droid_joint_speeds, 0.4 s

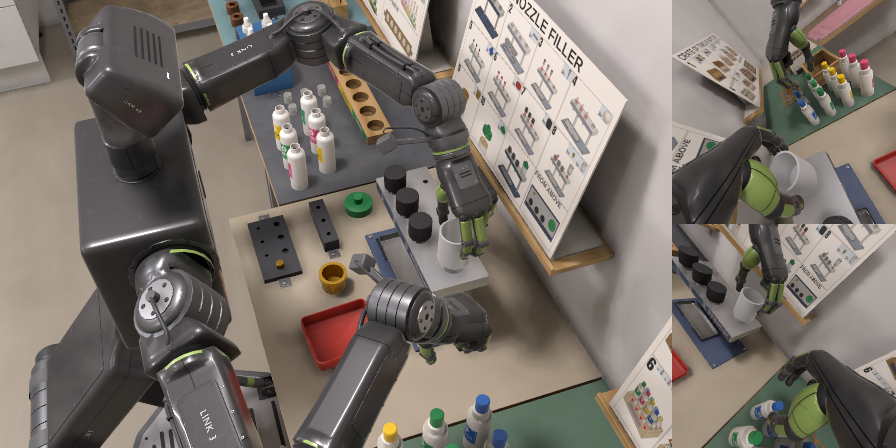R joints 118 86 -104 130 -95 66 -153, 391 -296 257, -1 0 -100, 94 35 -1, 45, tips 15 17 124, 24 77 125, 7 77 125, -10 40 65, -21 39 59. L joints 101 13 -94 80 111 -55 -17, 485 -98 251, -1 1 -100, -17 99 1, 63, tips 15 -8 125, 24 -86 125, 6 -86 125, -10 -40 64, -22 -40 58. Torso joints 386. Base. Camera 126 -814 1151, 15 66 -74, 96 -27 -5

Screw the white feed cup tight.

[-0.01, 0.00, -0.01, 0.00, -0.01, -0.01, 0.00, 0.53, 0.000, 0.000, 0.000, 0.000, 0.000, 0.000, 0.000, 0.000, 0.000, 0.000, 0.000, 0.000, 0.000, 0.000, 0.000, 0.58, -0.13, -0.62, 0.50, -0.88, 0.29, 2.50, 0.35, 0.000, 0.000, 0.000, 0.000, 0.000, 0.000, 0.000, 0.000, 0.000, 0.000, 0.000, 0.006, 0.001, 0.001, 0.002, 0.005, 0.000, 0.000, 0.000]
